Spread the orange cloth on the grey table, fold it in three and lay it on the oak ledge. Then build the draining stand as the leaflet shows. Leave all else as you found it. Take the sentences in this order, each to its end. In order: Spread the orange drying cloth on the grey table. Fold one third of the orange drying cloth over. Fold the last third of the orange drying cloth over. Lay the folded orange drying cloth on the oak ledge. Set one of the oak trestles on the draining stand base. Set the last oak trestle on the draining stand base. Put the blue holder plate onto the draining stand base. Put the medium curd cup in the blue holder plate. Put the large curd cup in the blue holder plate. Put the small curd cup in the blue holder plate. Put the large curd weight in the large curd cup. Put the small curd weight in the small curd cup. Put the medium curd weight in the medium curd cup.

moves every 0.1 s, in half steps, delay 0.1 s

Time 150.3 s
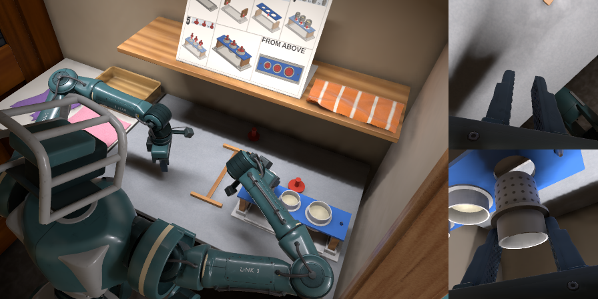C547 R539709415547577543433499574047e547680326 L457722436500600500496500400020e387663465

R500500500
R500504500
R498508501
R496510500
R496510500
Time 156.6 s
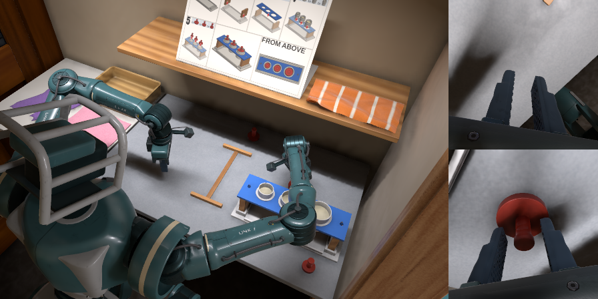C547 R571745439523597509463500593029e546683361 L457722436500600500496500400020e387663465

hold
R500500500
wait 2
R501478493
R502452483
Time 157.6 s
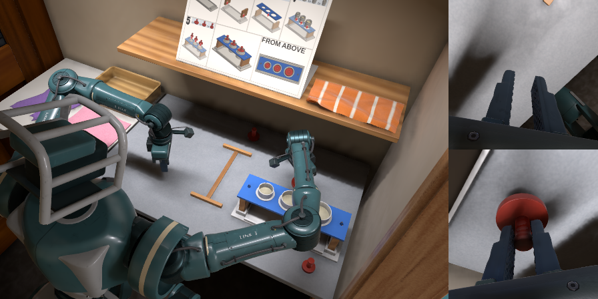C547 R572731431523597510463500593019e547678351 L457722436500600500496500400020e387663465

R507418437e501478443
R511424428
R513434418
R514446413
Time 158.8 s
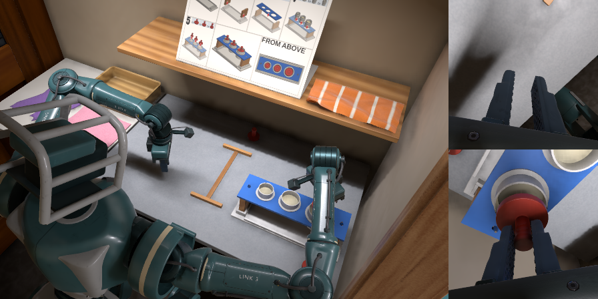C547 R576710394523597510462500593019e546682320 L457722436500600500497500400020e387663465

R500500500
R499504498
R497508499
R497510499
R497510499
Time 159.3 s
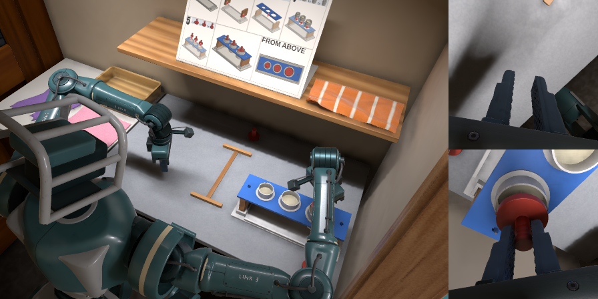C547 R576711394523597510462500593019e546682320 L457722436500600500496500400020e387663465

R497508499
R497508499
R500508500
R500510500
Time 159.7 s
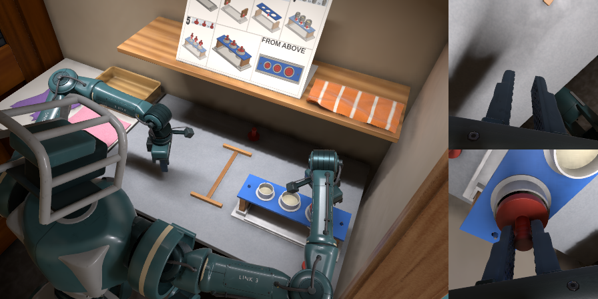C547 R575714393523597510462500593019e545683319 L457722436500600500496500400020e387663465

R500508500
R499508498
R500508500
R500510500
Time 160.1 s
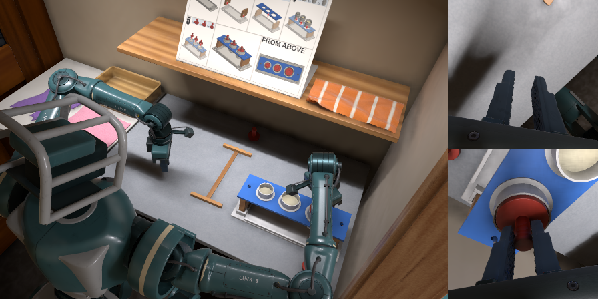C547 R576716393523597510462500593019e545684319 L457722436500600500496500400020e387663465

R500510500
R499508498
R499508498
R498506501
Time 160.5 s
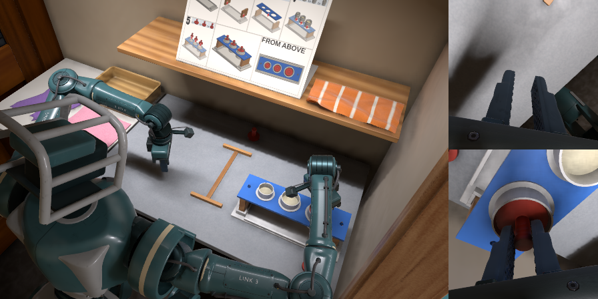C547 R576718393523597510463500593019e545684318 L457722436500600500496500400020e387663465

hold
hold
R500502500
hold
R500498500
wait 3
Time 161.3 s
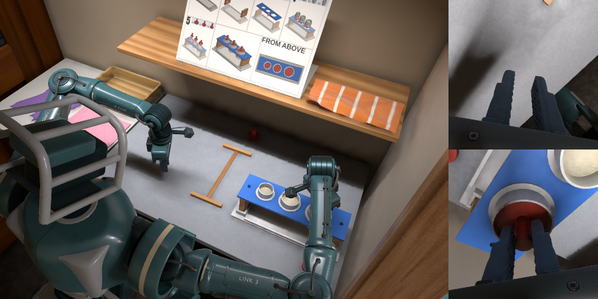C547 R576719393523597510463500593019e545684318 L457722436500600500496500400020e387663465

R500500500500500500513
hold
hold
hold
hold
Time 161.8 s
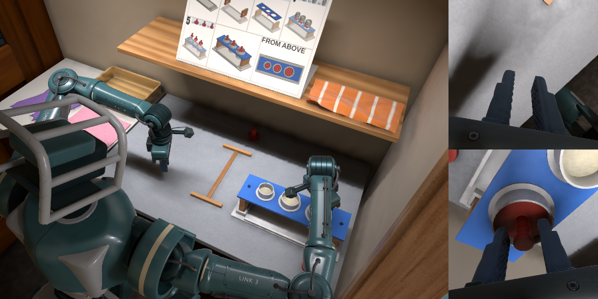C547 R576719393523597510463500593032e545684318 L457722436500600500496500400020e387663465

hold
R500480500
R496462497499500503507
R480462479497500506500
R465482455496500509500
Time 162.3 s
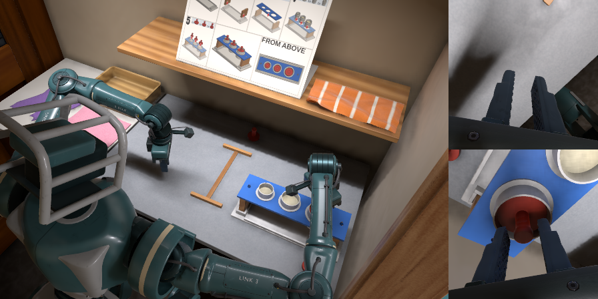C547 R575714393522597509462500593037e545683318 L457722436500600500496500400020e387663465

R459512436495500512500
R463534427494500514507
R477554424493500513500
R490562426495500512500
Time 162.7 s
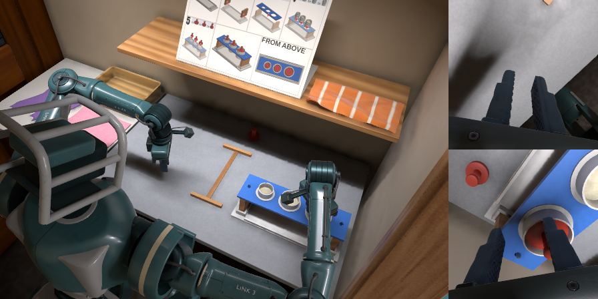C547 R567717380514599506462500593046e541689307 L457722436500600500496500400020e387663465

R500566428493500517500
R503564435491500521500
R505558454493500517500
R503548476496500509500e490512485
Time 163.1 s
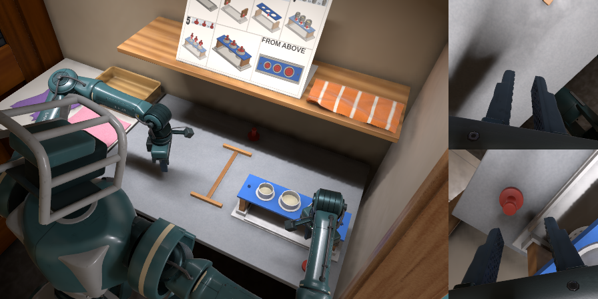C547 R567731366502600501462500593046e536694299 L457722436500600500496500400020e387663465

R501526490e495512496
R501508497e499504498
Re500498500
hold
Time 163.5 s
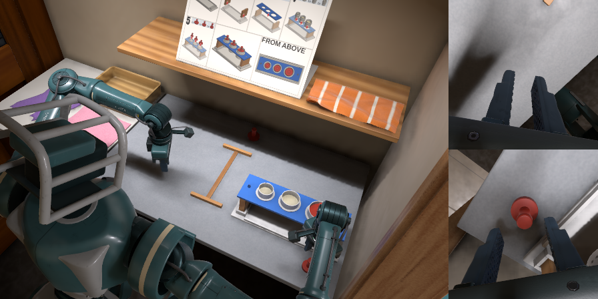C547 R567736364499600500462500593046e536695298 L457722436500600500497500400020e387663465

R501502502
R501522502
R498544501
R498552501
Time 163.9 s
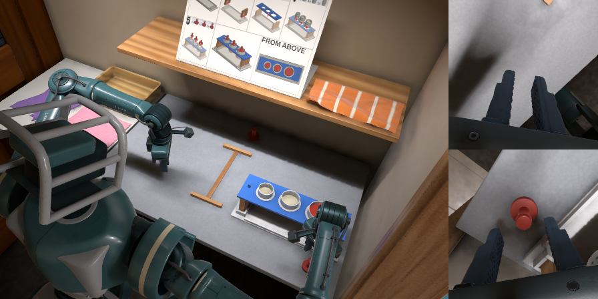C547 R567738364500600500462500593046e535695297 L457722436500600500496500400020e387663465

R500548500
R502530499
R499512498
hold
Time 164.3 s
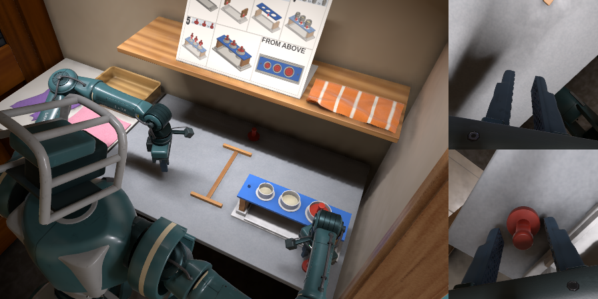C547 R567747364500600500462500593046e535695297 L457722436500600500496500400020e387663465

R500498500500500500460
R500500500500500500460
R500500500500500500460
R500500500500500500467
